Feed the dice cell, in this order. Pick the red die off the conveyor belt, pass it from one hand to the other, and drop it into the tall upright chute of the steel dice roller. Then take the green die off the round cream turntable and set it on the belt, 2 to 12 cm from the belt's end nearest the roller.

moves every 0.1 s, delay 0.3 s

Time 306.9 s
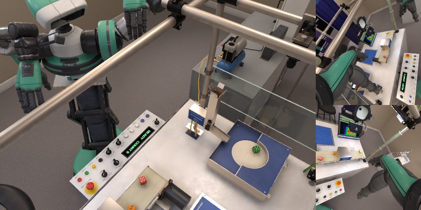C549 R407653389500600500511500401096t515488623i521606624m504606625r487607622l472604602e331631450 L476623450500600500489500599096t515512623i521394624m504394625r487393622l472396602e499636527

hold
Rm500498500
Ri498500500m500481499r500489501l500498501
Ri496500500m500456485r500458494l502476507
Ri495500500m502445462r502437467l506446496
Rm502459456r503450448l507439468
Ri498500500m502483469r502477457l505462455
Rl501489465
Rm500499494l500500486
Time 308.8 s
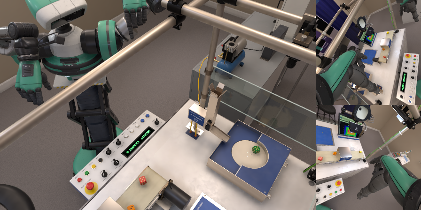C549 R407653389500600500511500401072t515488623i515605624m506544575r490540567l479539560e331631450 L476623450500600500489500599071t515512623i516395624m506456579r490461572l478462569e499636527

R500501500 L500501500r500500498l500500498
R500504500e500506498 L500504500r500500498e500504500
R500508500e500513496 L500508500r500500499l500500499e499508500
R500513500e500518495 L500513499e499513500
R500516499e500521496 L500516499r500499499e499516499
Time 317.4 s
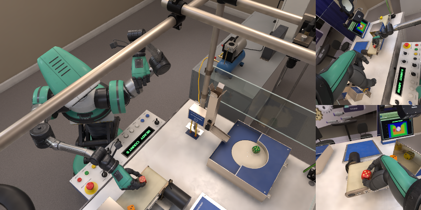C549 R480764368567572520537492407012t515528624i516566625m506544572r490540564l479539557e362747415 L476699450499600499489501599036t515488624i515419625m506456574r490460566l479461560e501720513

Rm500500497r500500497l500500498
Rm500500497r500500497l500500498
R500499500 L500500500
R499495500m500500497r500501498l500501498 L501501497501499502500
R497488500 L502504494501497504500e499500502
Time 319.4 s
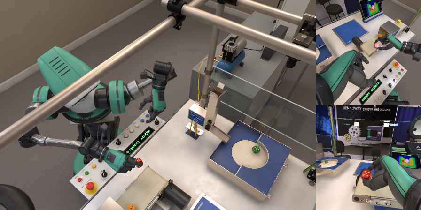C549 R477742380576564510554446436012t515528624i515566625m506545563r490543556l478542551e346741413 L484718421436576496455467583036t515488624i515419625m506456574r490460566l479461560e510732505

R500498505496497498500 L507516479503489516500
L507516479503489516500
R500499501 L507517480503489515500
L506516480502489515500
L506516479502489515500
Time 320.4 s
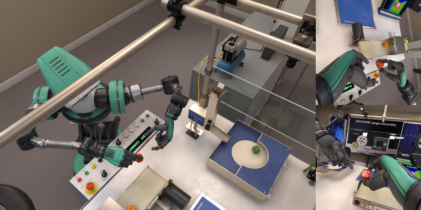C549 R476740383579561509555436447012t515528624i515566625m506545563r490543556l478542551e344744412 L491734396410531469456431558036t515488624i515419625m506456574r490460566l479461560e517749498

L502505493501496505500
L500502497
L500500499500499501500
hold
hold
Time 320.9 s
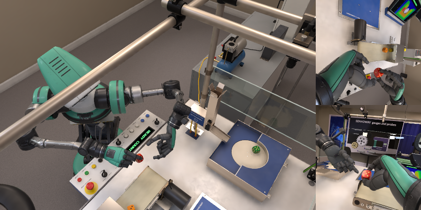C549 R476740383579561509555436447012t515528624i515566625m506545563r490543556l478542551e344744412 L493739390410519460461424551036t515488624i515419625m506456574r490460566l479461560e518753496

L497500499t500496500i500503500
L493501498
L489501495t500491500i501508500m500500498r500500498l500500498
L485502493t499500500i500501500m500501500r499500500l501500500
L481503491t500495499i501506499m500500499r500500499l500500499
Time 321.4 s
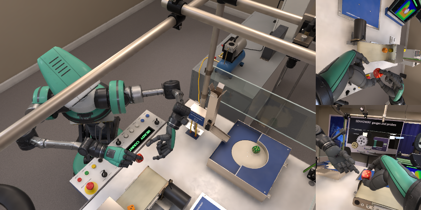C549 R476740383579561509555436447012t515528624i515566625m506545563r490543556l478542551e345744412 L491739389410518459461424551031t515485624i515421625m506456574r490460566l479461560e518753496

L480504491500499500500t500502500i500498500m500500501r500500501l500500501
L483503492
L487502494
L491502496
L495501498
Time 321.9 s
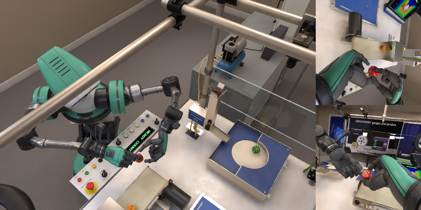C549 R476740383579561509555436447012t515528624i515566625m506545563r490543556l478542551e345744412 L482740385411519459460424551028t515482624i515424625m506456574r490460566l478461560e517746496

L498500499
L499499500
hold
Lt500497500i500502500
Lt500491500i500508500
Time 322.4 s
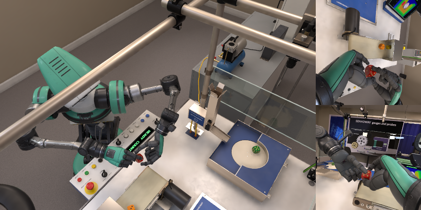C549 R476740383579561509555436447012t515528624i515566625m506545563r490543556l478542551e344744412 L479741383411519459460424551029t515483624i515423625m506456574r490460566l478461560e516744496

Lt500488500i500511500
Lt500489500i500511500
Lt500499500i500501500
Lt500496499i500503499m500500499r500500499l500500499
Lt501491497i501509497m500500497r500500497l501500497
Lt501487496i501512496
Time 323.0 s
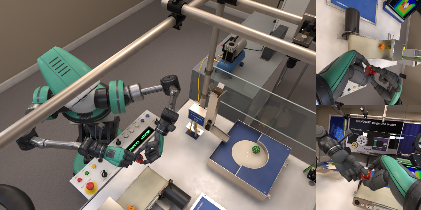C549 R476740383579561509555436447012t515528624i515566625m506545563r490543556l478542551e344744412 L479741383411519459460424551014t515473624i516433625m506456574r490460565l478461559e516744496

Li501511497m500500497r500500497l501499497
Lt501487496i502512497m500500497r500500497l501500498
Lt501487497m500500497l500500498
Lm500500497r500500497l500500498
Li501512497m500500497l500500498
Rt500510497i502490497 Lm500500497r500499497l500499498
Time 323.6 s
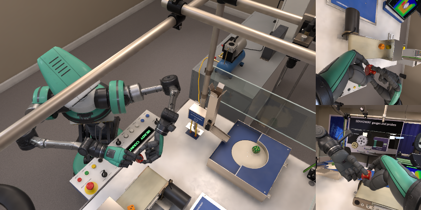C549 R477740383579561509555436447012t515528624i515566625m506545563r490543556l478542551e345744412 L479741383411519459460424551012t515472624i516434625m506456569r490460561l479460555e516744496

Rt500503499i501496499
Rt500499500i500501500 Lm500500497l500499498
Rt500499500 Lm500499498r499499499
Rt500498500i499502500
Rt500498500i500502500
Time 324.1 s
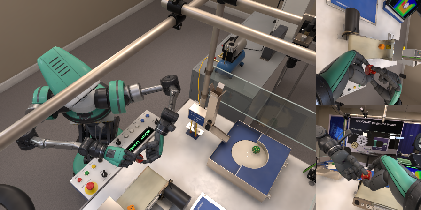C549 R476740383579561509555436447015t515527624i515567625m506545563r490543556l478542551e345744412 L479741383411519459460424551012t515472624i515434625m506456564r490459557l478459552e516744496

Rt500494500i500506500m500499502r500499501l500499501 Lm500499499r500499499l500499499
Rt500491500i500508500m500499505r500499502
Ri500507500m500498507r500498506l501498505
Rm500499507r500499504l500499503
Rm500500506r500499507l501499506
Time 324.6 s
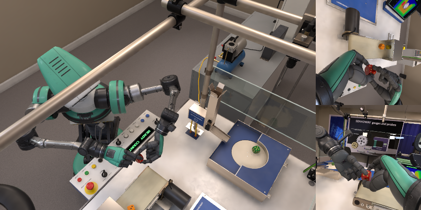C549 R476740383579561509555436447023t514521624i515573625m506544565r490542557l478541552e344744412 L479741383411519459460424551013t515472624i515434625m506455563r490458556l478458551e516744496

hold
R499499500t500498500i500502500l501499504
R496497500t500496500i500504500r500500502 L501499501
R491494500l500500501 L503499502
R483488500 L505498504500499499500
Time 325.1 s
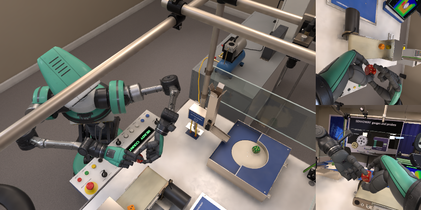C549 R476740383579561509555436447029t514516624i515578625m506543574r490541565l479539559e344744412 L479741383411519459460424551013t515472624i515434625m506454563r490458556l478458551e516744496

R476483500501500500500t501499500 L508496506500498498500
R468481503503501500500 L511492511500496497500
R462483508506502500500 L513489516501492495500e504519504
R459485514508504500500 L514485521501489493500e505528498
R457489518510505501500 L515482523501487491500e505533490
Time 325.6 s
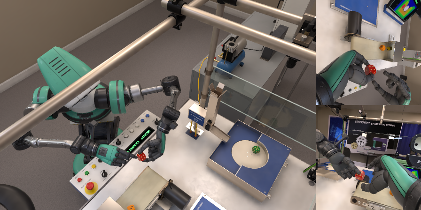C549 R466733383579560509555437445035t515513624i515581625m506544574r490541566l479539560e335742412 L483739386413521456457425550013t515472624i515434625m506454563r490458556l478458551e517748497

R457492520512505501500 L516482524501485491500e503526487
R457493521512505501500 L518482525501484491500e501513492
R462495519511504501500 L517482526501484490500e501500500
R468494516509503501500 L516480526501484490500e499490507
R478496512507502501500 L517481526502484490500e499485511
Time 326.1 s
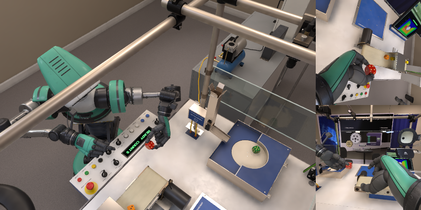C549 R443728392580559513549449429035t515513624i515581625m506544574r490541566l479539560e312737418 L493731398431533436435432534013t515472624i515434625m506454563r490458556l478458551e519762493

R487498508504501501500 L517482525502484490500e498483513
R494499504 L517482524501484490500e497481515
R498501501501500501500 L517483524501485490500
L517481524501485490500
L516481524501484490500
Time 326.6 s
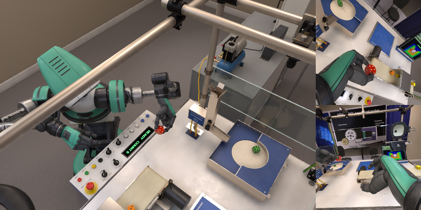C549 R432726398580558516546457422035t515513624i515581625m506544574r490541566l479539560e302736423 L503722411460545420417445511013t515472624i515434625m506454563r490458556l478458551e518755499

L515482524501484490500e491476524
L516482524501484490500e487473530
L517482524501484491500e483472533
L516483523501484491500e479472533
L516482523501485490500e475472532
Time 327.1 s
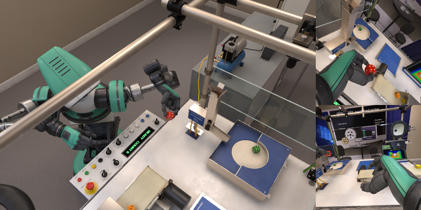C549 R432726398580558516547458422035t515513624i515581625m506544574r490541566l479539560e302736423 L515711425497551414409463481013t515472624i515434625m506454563r490458556l478458551e514743510

L517482523501485490500e477477526
L517483523501484491500
L516483523501484491500
L516483522501484490500
L517483522501484490500t500487497r500499499
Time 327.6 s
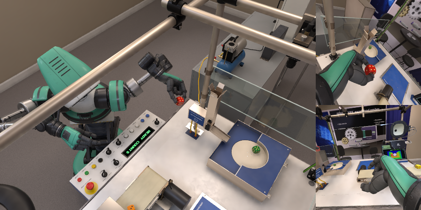C549 R432726398580558516547458422035t515513624i515581625m506544574r490541566l479539560e302736423 L525702438531550419414479454013t515472624i515434625m506454563r490458556l478458551e502730525

L517483522501484490500
L516483522501485490500
L515485520501486491500
L513488516500488493500
L509492511500491495500
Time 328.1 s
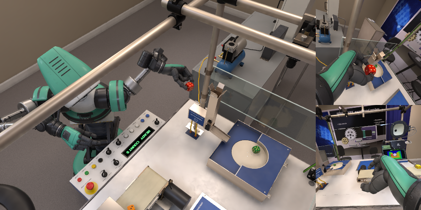C549 R432726398580558516547458422035t515513624i515581625m506544574r490541566l479539560e302736423 L534693449559544432427494432013t514472624i515434625m506454563r490457555l478458551e496724529

L505494507500495496500
L502497504500497498500
hold
hold
hold
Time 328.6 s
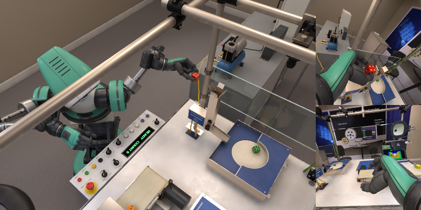C549 R432726398580558516547458422035t515513624i515581625m506544574r490541566l479539560e302736423 L539689455572539442437500422013t514472624i515434625m506454563r490457555l478458551e493722530

L505499498
L511498495
L519497491e502496493
L526497487500501500500e503495489
L532497484
L534498483
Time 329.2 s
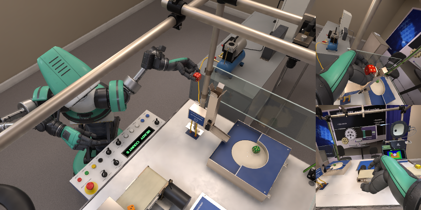C549 R432726398580558516547458422035t515513624i515581625m506544574r490541566l479539560e302736423 L543688454572539442437500422013t514472624i515434625m506454563r490457555l478458551e494721528

L530501485500500500500
L525504488t503487497
L517507492
L510509496
L505507498
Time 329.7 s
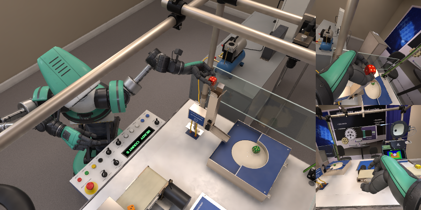C549 R432726398580558516547458422035t515513624i515581625m506544574r490541566l479539560e302736423 L559688446571540442437500423013t514472624i515434625m506454563r490457555l478458551e498720520

L501504500t501490498i502509498
Lt500497499i500503499
Lt500501500i500499500
L500500500t500501500
Lt500502500i500498500
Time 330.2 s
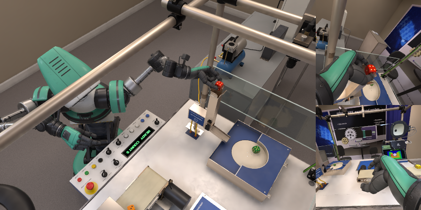C549 R432726398580558516547458422035t515513624i515581625m506544574r490541566l479539560e302736423 L563692444571539442437500423013t515472624i516434625m506454563r490457555l478458551e499722520

Lt500502500i500498500
Lt500507500i500494500m500501502r500501501l500501501
Lt500507500i500494500m500502506r500501502
Lm500502507r500501505l501502505
Lm500501507r500501504l501501504
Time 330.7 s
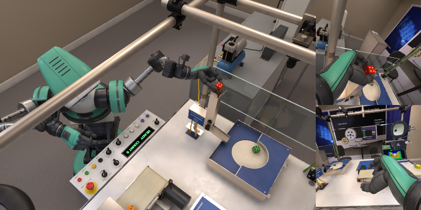C549 R432726398580558516547458422035t515513624i515581625m506544574r490541566l479539560e302736423 L563692444571539442437500423018t515475624i515431625m506455563r490457555l478458551e499722520

Lm500500506r500501507l501501506
hold
Lr500501504l501501503
Lr500500502l500500502
Ll500500501
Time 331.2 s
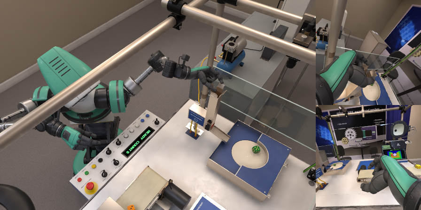C549 R432726398580558516547458422035t515513624i515581625m506544574r490541566l479539560e302736423 L563692444571539442437500423026t515481624i515425625m506457573r490459563l479460557e499722520

L500499500t500503500i500497501r500500501
L498495498t500509500i500491501
L495490494t500503500i500498500
L490484488502502500500t500506500i500495500
L484479481505503499500t500509500i500491500e488479485
L479477474509505498500t500514500i500485500e486476480
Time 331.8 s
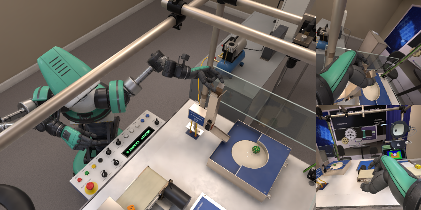C549 R432726398580558516547458422035t515513624i515581625m506544574r490541566l479539560e302736423 L563690443571539442437500423034t515487625i515419626m506457574r490460566l479461559e499720518

L475478468511507498500t500515500i500486500e491481475
L474480465513508498500e495487471
L475483465514509497500e494489470
L479488467514508498500e495492471
L486495470513506499500e496493473
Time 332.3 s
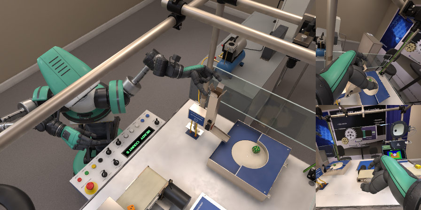C549 R432726398580558516547458422035t515513624i515581625m506544574r490541566l479539560e302736423 L550678426566549443428517432061t514505625i515402626m506457574r490460566l479461559e493710506

L499507475510504501500
L511519479507501503500
L523530483505498505500
L530537486504497506500
L532539487503496507500
